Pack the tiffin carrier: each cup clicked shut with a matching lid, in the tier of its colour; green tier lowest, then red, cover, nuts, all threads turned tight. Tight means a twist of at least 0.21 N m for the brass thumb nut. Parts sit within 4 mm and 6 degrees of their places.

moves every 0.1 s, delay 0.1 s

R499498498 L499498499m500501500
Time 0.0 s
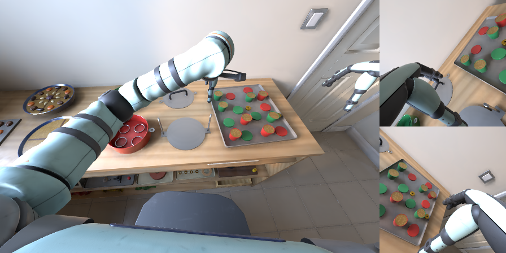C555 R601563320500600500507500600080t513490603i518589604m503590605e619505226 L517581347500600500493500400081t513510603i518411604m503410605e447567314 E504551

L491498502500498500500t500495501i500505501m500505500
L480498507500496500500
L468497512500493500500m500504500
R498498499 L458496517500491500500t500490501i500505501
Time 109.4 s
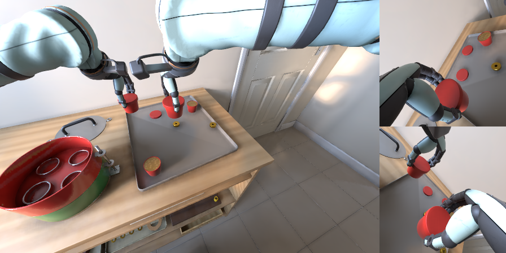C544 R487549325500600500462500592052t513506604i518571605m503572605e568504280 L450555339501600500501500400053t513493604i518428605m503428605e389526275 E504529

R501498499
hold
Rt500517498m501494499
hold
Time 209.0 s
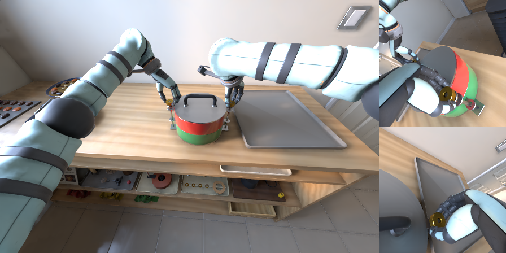C544 R537570353500600500577500564022t512523604i520557605m505557604e576524287 L479570357500600500406500534022t512478604i520444605m504444605e434545301 E504529

R500498498500490500500t500499500i500501500m500501500 L500499497500491500500t500501500i500499500m501499500
R500498498500480500500t500499500 L500499498500479501500t500501500i500498500m500499500
R500498498500468500500t499498500i500501500m500502500 L500499498499468501500t500501500i500498500m500498500
R500499499500457500500t500497500i500501500m500502500 L500499498499459500500t501502500i500497500m500498500
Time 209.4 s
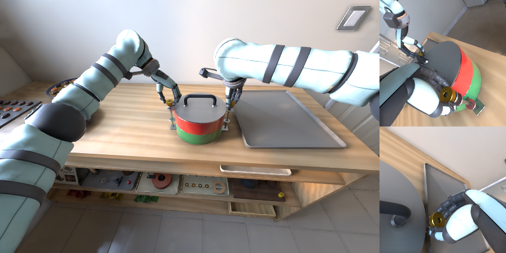C544 R537570353500600500560500580025t513521604i521560605m505558605e580526287 L479570357500600501401500511026t511480604i520442605m505442605e428547300 E504529

R499499499500450501500t500498500 L501499498500454500500t501502500m500497500
R500499499500447501500i500501499m500501499 L501499498500453500500
R501498499500446500500i500500499 L501498498500453499500
R501498500500446500500 L501498499501453499500
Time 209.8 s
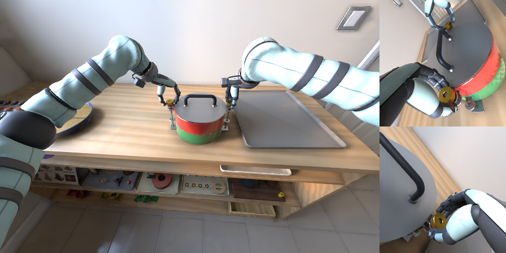C544 R537570353500600500489500599029t513519604i520561605m505561604e595537283 L479570357499600500416499446030t512482604i520439605m505439605e412548296 E504529

R500499500500446500500 L500498499500452500500i500499500
R500499500500446500500t500499500i500500501m500500501 L500499499500452500500
R500499499500447500500i500501501 L500498500500452500500
R500499499500447500500t500499500 L500498500500452499500
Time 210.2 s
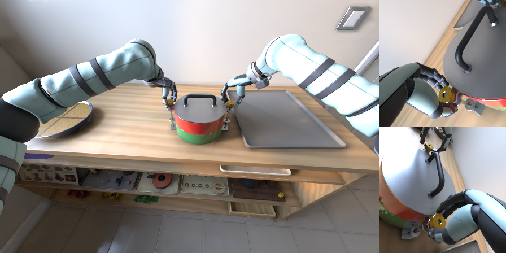C544 R537569354501600499421501561029t513519604i520561605m505561605e597546283 L479570357499600500472499404031t512482604i520439605m505439605e410541295 E504529

R499499499500447500500t500499500 L500498499500452500500m500499500
R498498498501455500500m501501500 L499498499500452500500
R499498498501465500500 L499498499500451500500
R500498497500480500500 L500498498500451501500
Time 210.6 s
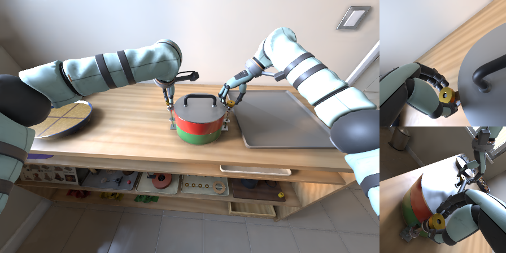C544 R537570354499600500400499494031t513518604i520561605m505561605e581546290 L479570357501600500543499410032t512483604i520438605m505438605e422531297 E504529

L501497498500453501500
Rt500499500 L501497498500460501500t501500500
L501497498500470500500
R499499498501500499500 L500498498501483500500
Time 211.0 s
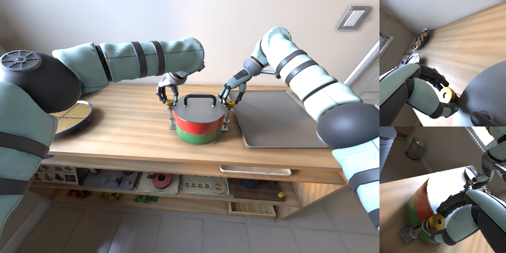C544 R537570354499600500402499482031t512517604i520561605m506562605e573544292 L479570357500600500589500454032t513483604i520438605m505438605e441523297 E504529

hold
L499498498
hold
R500498497
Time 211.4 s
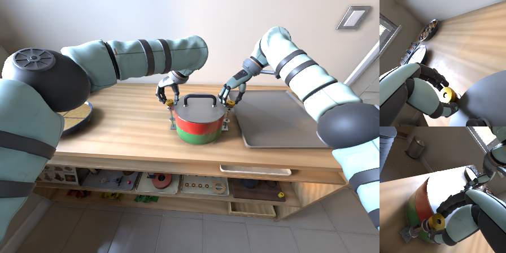C544 R537570354500600500402500482032t512517604i520561605m506562605e574544292 L479570357500600500593500463032t513483604i520438605m505438605e446522297 E504529

hold
R500498498500502500500t500504500i500494500m500495500 L500499498500502500500t500495500i500504500m500505500
R500498498500506500500 L500498497500506500500
R500499497500515500500t500504500m500495500 L500498497499514500500t500495500i500504500m500505500
